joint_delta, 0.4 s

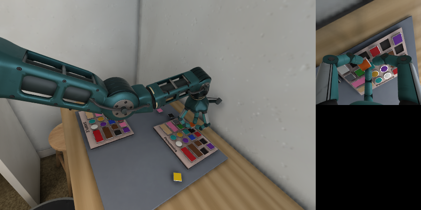R joints 2 54 48 15 -71 137, 702 -27 47, 2 -19 -98, -81 -58 10, 28, tips 0 -23 137, 17 10 135, -21 12 137. Torso joints 594. Base. Camera 283 -324 476, 47 66 -58, 86 -50 12

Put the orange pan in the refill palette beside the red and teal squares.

R502510449489549512486t500503498i500500500m503497498 B500500500
